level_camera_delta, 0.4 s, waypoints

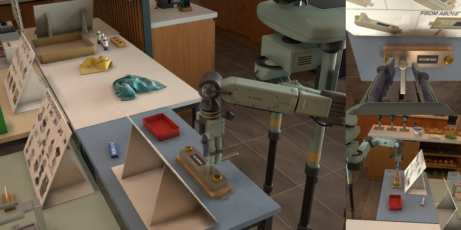R 90 708 1036, -1 100 0, -45 0 90, 42. Base. Camera 1621, -2 47 88, 100 4 0

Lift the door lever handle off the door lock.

R500531501
